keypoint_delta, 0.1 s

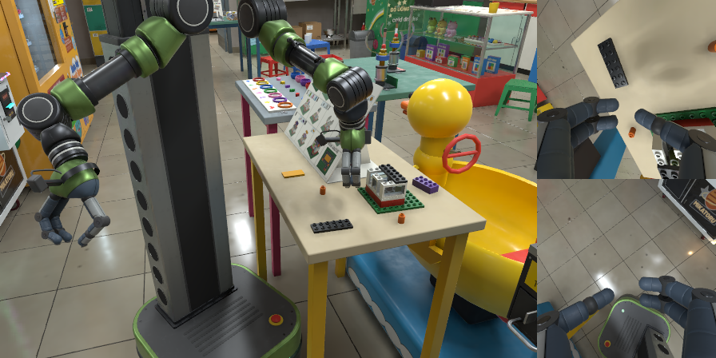R -368 421 576, -9 91 -41, -95 4 30, 30, tips 0 -24 130, 12 23 131, -12 23 131. L 186 458 827, 0 94 -34, 27 32 91, 19, tips 0 19 130, 12 -18 131, -12 -17 130. Base. Camera 542, -2 46 89, 100 3 0

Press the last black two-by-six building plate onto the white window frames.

R500500499505501500497501502t500500500i500500500m500500500 L461522441485505545512520547t500500500i500499500m500500500 B500500500
